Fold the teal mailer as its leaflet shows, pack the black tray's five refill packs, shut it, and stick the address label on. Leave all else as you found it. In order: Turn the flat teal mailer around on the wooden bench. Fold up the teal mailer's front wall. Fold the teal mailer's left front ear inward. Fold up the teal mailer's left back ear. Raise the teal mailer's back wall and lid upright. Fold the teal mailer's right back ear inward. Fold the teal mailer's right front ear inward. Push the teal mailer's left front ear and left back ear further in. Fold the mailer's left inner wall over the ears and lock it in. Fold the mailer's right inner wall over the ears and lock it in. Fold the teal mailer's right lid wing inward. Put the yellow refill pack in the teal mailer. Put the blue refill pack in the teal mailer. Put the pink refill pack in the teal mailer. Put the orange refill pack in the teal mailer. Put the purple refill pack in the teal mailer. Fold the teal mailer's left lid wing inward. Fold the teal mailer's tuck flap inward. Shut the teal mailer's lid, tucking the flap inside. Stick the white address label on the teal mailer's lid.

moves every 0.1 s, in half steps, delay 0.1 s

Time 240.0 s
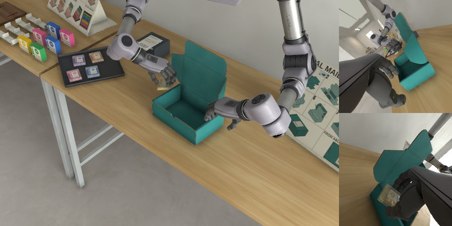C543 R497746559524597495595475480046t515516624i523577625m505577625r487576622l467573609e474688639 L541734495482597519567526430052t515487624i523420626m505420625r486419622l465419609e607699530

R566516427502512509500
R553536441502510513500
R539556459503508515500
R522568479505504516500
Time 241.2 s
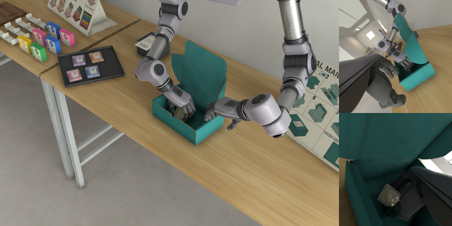C543 R508771547500600500596500473046t515516624i523577625m505577625r487576622l467573609e502694621 L541734495482597519567526430052t515487624i523420626m505420625r486419622l465419609e607699530

hold
Rt500507499i500496500m500498500
Rt500502500i500499500m500499500
Rt500499500i500501500m500501500r500501500
Rl500501500
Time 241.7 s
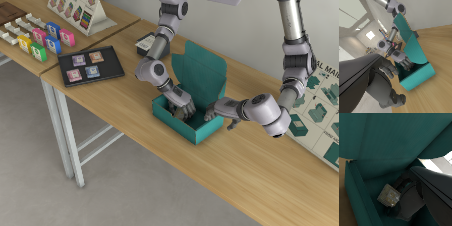C543 R508771547500600500596500473049t515514624i523578625m505578625r487577622l467573609e502694621 L541734495482597519567526430052t515487624i523420626m505420625r486419622l465419609e607699530

Ri500501500m500501500r500502500l500502500
Rt500499500i500501500m500501500
Rt500497500i500503500m500503500r500503500l499504500
Rt500493500i501507500m500507500r499508500l498508500
Rr499508500l498510500
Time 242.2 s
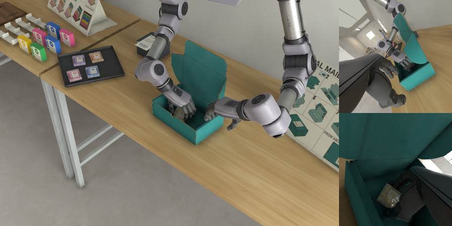C543 R508771547500600500596500473060t515509624i524584625m505584625r486583622l465580610e502694621 L541734495482597519567526430052t515487624i523420626m505420625r486419622l465419609e607699530

hold
Rt500499500
Rm500501500l500502500
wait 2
R500496500
R498472501499500496500
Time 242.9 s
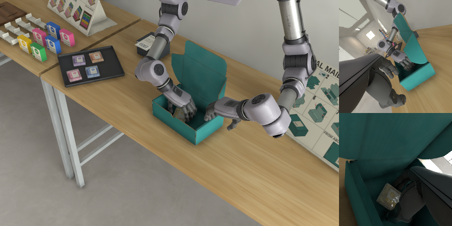C543 R508771547500600500596500473064t515507624i524586625m505587625r486587622l464587610e502694621 L541734495482597519567526430052t515487624i523420626m505420625r486419622l465419609e607699530

R496444501496500488500
R494422505494500482500
R488412511493498478500
R471420528492496476500
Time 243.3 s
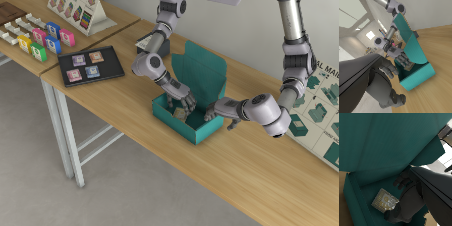C543 R507758548510599497596489473065t515507624i524586625m505587625r486587622l464586610e497693626 L541734495482597519567526430052t515487624i523420626m505420625r486419622l465419609e607699530

R451436551495492479500
R436462569498488484500
R431482575499488488500
R426492574498486494500
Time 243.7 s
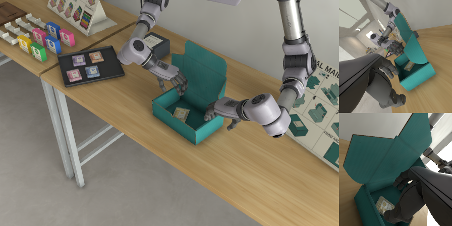C543 R497745559524597495595475480065t515507624i524586625m505587625r486587622l464586610e473688639 L541734495482597519567526430052t515487624i523420626m505420625r486419622l465419609e607699530

R422496572499486496500
R418500567500486497500
R416504561500486500500
R414508558500484503500
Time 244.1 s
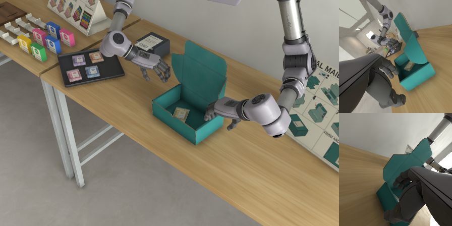C543 R477745576528596497596472491065t515507624i524586625m505587625r486587622l464586610e449675647 L541734495482597519567526430052t515487624i523420626m505420625r486419622l465419609e607699530

R413510554499484506500
R415512553499486506500
R410512553499486506500
R410512553502484506500
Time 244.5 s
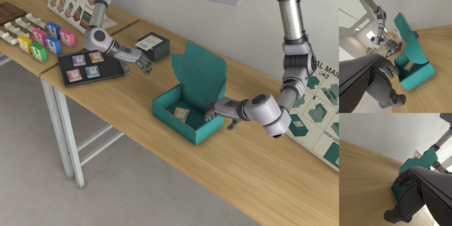C543 R460747586526597499597474501065t515507624i524586625m505587625r486587622l464586610e433663647 L541734495482597519567526430052t515487624i523420626m505420625r486419622l465419609e607699530

R412514552502484506500
R412514552501484504500
R413512554499484506500
R410512553499484506500
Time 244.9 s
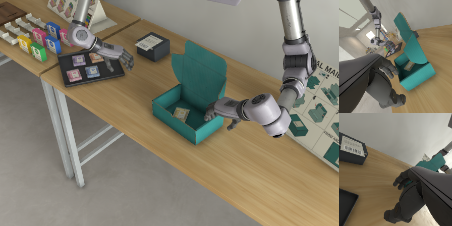C543 R440750598522597502597477512065t515507624i524586625m505587625r486587622l464586610e423655644 L541734495482597519567526430052t515487624i523420626m505420625r486419622l465419609e607699530

R412512552501486504500
R415512550502486506500
R417512549502484506500
R429510542501486504500
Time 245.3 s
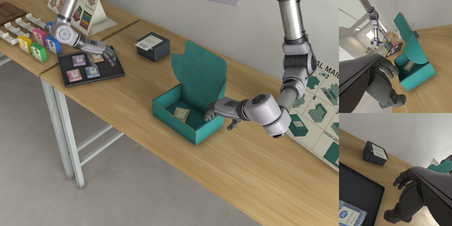C543 R418752610518598504595481524065t515507624i524586625m505587625r486587622l464586610e418653640 L541734495482597519567526430052t515487624i523420626m505420625r486419622l465419609e607699530

R448508531500492503500
R473506517500496503500
R492504506
hold
